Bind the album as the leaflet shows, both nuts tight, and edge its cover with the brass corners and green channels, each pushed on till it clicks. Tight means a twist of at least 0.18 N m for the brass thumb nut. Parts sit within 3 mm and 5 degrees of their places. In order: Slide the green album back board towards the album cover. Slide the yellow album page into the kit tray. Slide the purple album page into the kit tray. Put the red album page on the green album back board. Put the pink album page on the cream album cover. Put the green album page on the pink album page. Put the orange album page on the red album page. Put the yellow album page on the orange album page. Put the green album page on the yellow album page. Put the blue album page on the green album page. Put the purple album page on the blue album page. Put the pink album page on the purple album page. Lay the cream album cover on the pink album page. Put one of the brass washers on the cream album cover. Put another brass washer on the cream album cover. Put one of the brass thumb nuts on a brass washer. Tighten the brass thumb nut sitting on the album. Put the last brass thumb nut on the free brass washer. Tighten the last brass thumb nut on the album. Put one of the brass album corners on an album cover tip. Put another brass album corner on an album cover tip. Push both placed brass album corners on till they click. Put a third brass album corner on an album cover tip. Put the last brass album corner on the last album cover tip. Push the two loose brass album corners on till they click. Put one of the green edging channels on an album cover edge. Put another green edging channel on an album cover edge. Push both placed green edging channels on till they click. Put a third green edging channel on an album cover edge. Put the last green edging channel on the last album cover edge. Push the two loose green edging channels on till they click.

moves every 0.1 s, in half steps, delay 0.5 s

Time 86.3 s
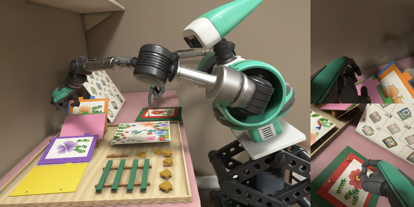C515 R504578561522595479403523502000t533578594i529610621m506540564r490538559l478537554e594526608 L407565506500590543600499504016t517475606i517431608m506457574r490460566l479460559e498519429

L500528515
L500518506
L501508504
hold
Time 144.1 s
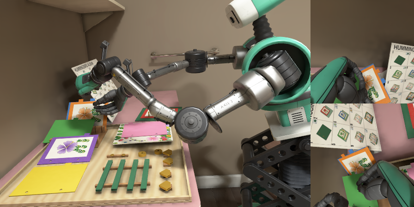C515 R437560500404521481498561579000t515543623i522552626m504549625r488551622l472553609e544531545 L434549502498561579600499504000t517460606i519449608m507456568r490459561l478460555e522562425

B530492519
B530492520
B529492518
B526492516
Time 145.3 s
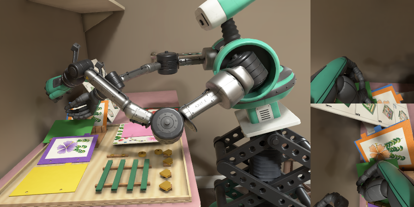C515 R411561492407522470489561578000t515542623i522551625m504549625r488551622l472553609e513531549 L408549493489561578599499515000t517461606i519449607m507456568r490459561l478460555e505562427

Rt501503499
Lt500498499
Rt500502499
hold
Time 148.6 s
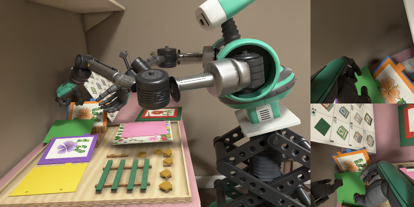C515 R443559501412539472503562578036t515521625i521573626m504573626r488573622l472575609e513527570 L412567506501596529600500497016t517475607i517431608m506457575r490460566l479461560e496535430

L498530520499498504500
L496558539498496506500
R500500500 L498566541498496506500
L497554529
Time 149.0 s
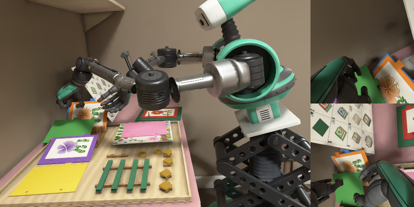C515 R444559501412539472503562579036t515521625i521573626m504573626r488573622l472575609e514527571 L412567506501596528600500496016t517475607i517431608m506457575r490460566l479461560e496536431

L499538516
L500522508
L499508502
hold
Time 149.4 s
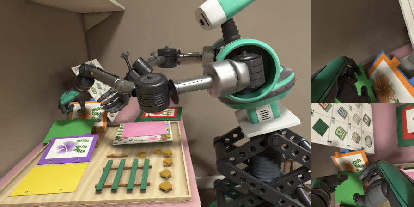C515 R444560501412539472503562579036t515521625i521573626m504573626r488573622l472575609e514527571 L411575511498596527600503498016t517475607i517431608m506457575r490460566l479461560e496538434

hold
L500502500t500498500i500503500
Lt500495500i500505500
Li500505500
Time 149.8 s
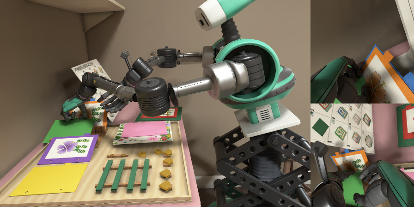C515 R444559501412539472503562579036t515521625i521573626m504573626r488573622l472575609e514527570 L411583514497596527600504498016t517475606i517431608m506457575r490460566l479461560e496542437

Li501505500
Li501505500
Li501505500
Lt500498500i500500499
Lt500498499i500504498m500500499l500500499
Lm500500498r500500498
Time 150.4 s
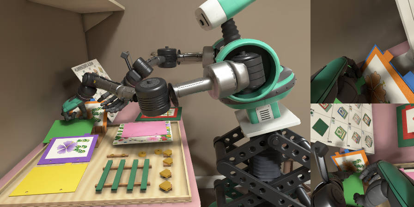C515 R444559501412539472503562579036t515521625i521573626m504573626r488573622l472575609e514527570 L411583514497596527600504498010t517471606i517436608m506457575r490460566l479461560e496542437

Lt500498499i501505499l500500498
Lt500498499m500500498
Lr500499499
Ll500500499
R498500499 L500498500502500501500
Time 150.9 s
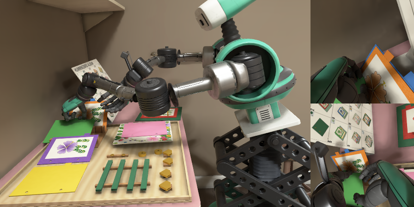C515 R444559501412539472503562579036t515521625i521573626m504573626r488573622l472575609e514527570 L411583514497596527600504499006t518469606i518439607m506457574r490460566l479461559e496542437

R494502498 L499486496511500499500
R489504496500498500500 L501472490521500500500
R487506494499496502500 L502462482529500501500
R487506494 L500458479535500501500e513506452
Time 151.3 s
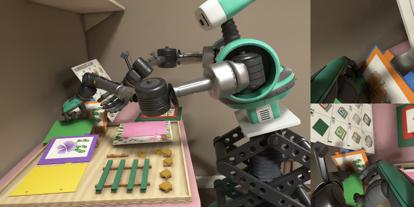C515 R444559501412539472503562579036t515521625i521573626m504573626r488573622l472575609e514527570 L411583514497596527600504499006t518469606i518439608m506457572r490459564l479461558e496542437

R487506494501498503500 L499458477536500499500
R485506493 L501460475536500499500
R485506493500498500500 L503462471536502499500
R487506496499496502500 L501464469536502499500
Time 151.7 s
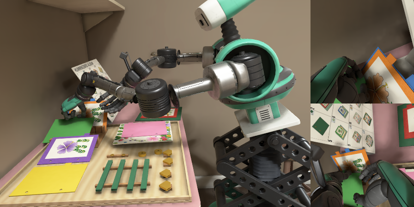C515 R442560501412539472502562579036t515521625i521573626m504573626r488573622l472575609e513527570 L411580514497594534600504499006t518469606i518439608m506457572r490459564l479461557e497543434

R487506496 L499464468535500501500
R487506496499498502500 L499468468534500500500
R493502496500498500500 L500480479523500501500
hold
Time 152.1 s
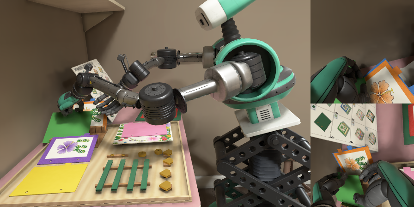C515 R439562499412538470500561579036t515521625i521573626m504573626r488573622l472575609e513528568 L411570509497580560600503500006t518469606i518439608m506457572r490459564l479461557e501546421

hold
hold
hold
R486510491500506513500t500504500i500496500m500497500r500497500l500497500
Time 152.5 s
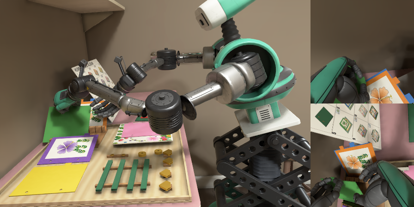C515 R436563498413537469498562579036t515521625i521573626m504573626r488573622l472575609e513529567 L411563503498563578600503501006t518469606i518439608m506457572r490459564l479461557e505550415

R469522484502512521500t500506500i500493500m500494500r500495500l500494500
R456524480501510517500r500495500
R453518483t500505500i500493500m500494500r500495500l500495500
R469508492t500505500i500493500m500494500r500495500l500495500
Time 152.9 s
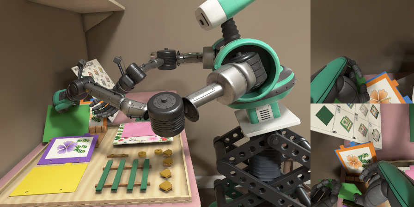C515 R436563498413537468498561579036t515521625i521573626m504573626r488573622l472575609e513529567 L411562503497561579600503501006t518469606i518439608m506457572r490459564l479461557e505550415

R490502499i500493500m500494500r500495500l500495500
Rt500504500i500493500m500494500r500494500l500495500
Rt500505500i500493500m500494500r500494500l500495500
R500500500i500493500m500494500r500494500l500495500
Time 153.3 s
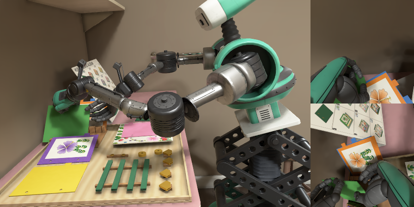C515 R428567495408528474496561579025t515526625i521566626m504567626r488568622l472569609e512532558 L411562503497561579600503501006t518469606i518439608m506457572r490459564l479461557e505550415

Rt499505499i500494499m500494499r500494500l500495500
Rt499505500m500494500r500494500l500495500
Rt500505500m500495500r500494500l500495500
Rt501500500i500498500m499500500r500494500l501494500
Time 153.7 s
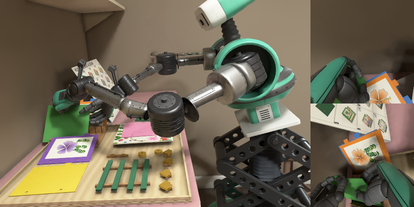C515 R426567494408528474496561579014t516531625i521559626m504561626r488563622l472564609e512532557 L411562503497561579600503501006t518469606i518439608m506457572r490459564l479461557e505550415

Rt502515494i499490496m500497497r500494500l501493500
Rt504529485i498482491m500493495
Rt505539477i498477487m501490494r501493497
Rt505537478m501492495r502492496
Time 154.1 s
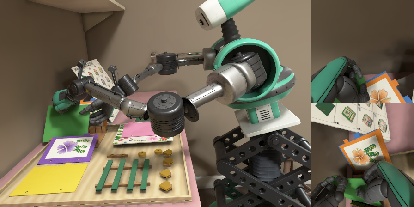C515 R426567494408528474496561579001t515537625i521552626m504552626r488554622l472557609e512532557 L411562503497561579600503501006t518469606i518439608m506457572r490459564l479461557e505550415

Rt505537478i497477488m501491495r502491496
Ri497476488r502492496
hold
L501498498m500500499
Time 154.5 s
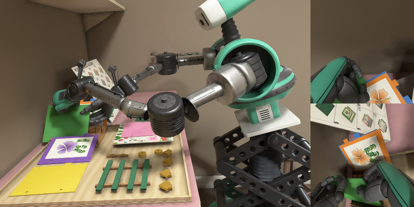C515 R426567494408528474496561579000t516539624i522550625m504551624r487550623l473550609e512532557 L411562503497561579600503501006t518469606i518439608m506457572r490459564l479461557e505550415

L502494494t500499499i500501499m500500499
L502490488t500501500i500499500m500500501
R501496503 L502480480t500502500m500500501
R501490504m501492496l501498499 L502470473t500503501i500498500
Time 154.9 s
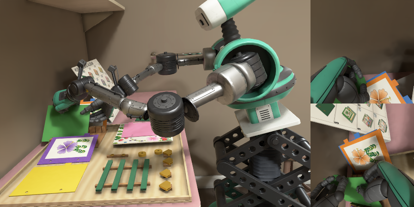C515 R426567494408528474496560580000t516540623i521550626m503550624r488549622l473549609e512532557 L411562503497561579600503501006t518469606i518439609m506457572r490459564l479461557e505550415

R502482507 L502460467t500503500i500497499
R502470507 L503456465t499507500i499492499m500500501r500500501l500500501e504476480
R503450509 L503452465t499505499m500500502r500500502l500500502
R503438509i497476487r501495497 L504454468
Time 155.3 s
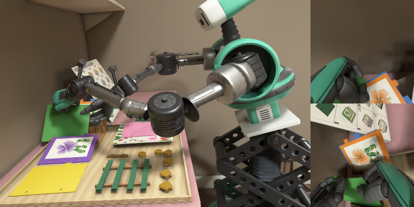C515 R426567494408528474495560580000t516539623i522549625m503550624r488550623l473550609e512532557 L411561502497562579600503501006t518469606i518438609m506457572r490459564l479461557e505549414

R502456507 L504470480r500501501
hold
Rt504537479i497475486r500497498
hold
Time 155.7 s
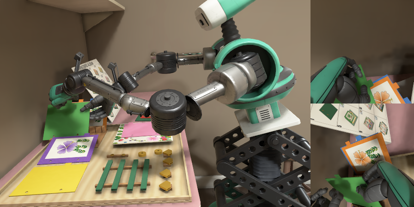C515 R426563496408528474496560580000t516539623i522550626m503549623r488547622l474548608e512529559 L411553495497561579600503501015t517475607i518433608m506457572r490459564l479461558e506545410

B499500500
B492501496
B478504489
L506494500500500500500 B463507483
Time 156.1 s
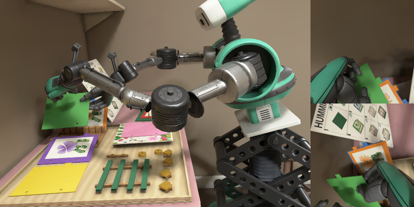C515 R426555497408528474496561579000t516539623i521551626m503549623r488546621l474548608e512527560 L411548491497561579600503501018t517477606i517430608m506457574r490460566l478461559e507544409

B452509478
R509490497 B446510475
Rt503537479i497474486 B446510475
B452509477
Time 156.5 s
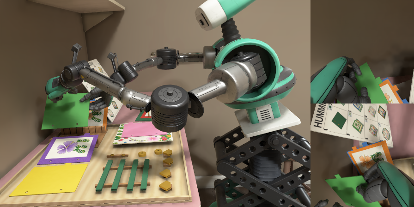C515 R427556498408528475497561579000t516539623i521551626m503549623r488547621l474548608e517527560 L412549493498561579600503500018t517477606i517430608m506457574r490460566l478461559e509544409

B463507482
B477504489
R495504503500500500500
L493506502
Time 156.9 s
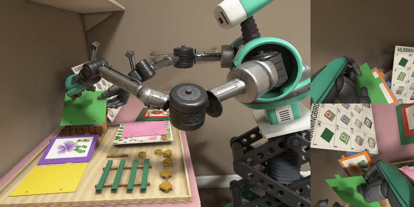C515 R449555501406528481502561579000t516539623i521551626m503549623r488547621l474548608e542527558 L434548497503561579600503493018t517477606i517430608m506457574r490460566l478461559e524544407

hold
hold
hold
Rt502536479i497473485
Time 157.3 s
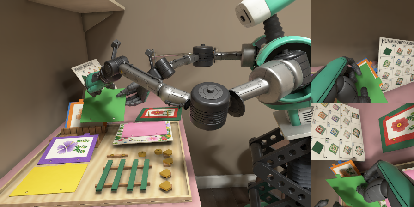C515 R463555503405528485505561579000t516540623i521551626m503549623r488547621l474548608e555527556 L447547500507561579599503489018t517477606i517430608m506457574r490460566l478461559e531544406

hold
hold
hold
hold
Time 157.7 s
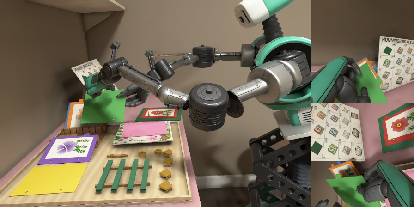C515 R462555504405528485505561579000t516540623i521551626m503549623r488547621l474548608e555527556 L446548500507561579599503489018t517477606i517430608m506457574r490460566l478461559e531544406

L519492485486504504500
R504500499 L538486472473506506500
R518498497496498499500 L544478466468508509500
R538496493494494498500 L546474466468508509500
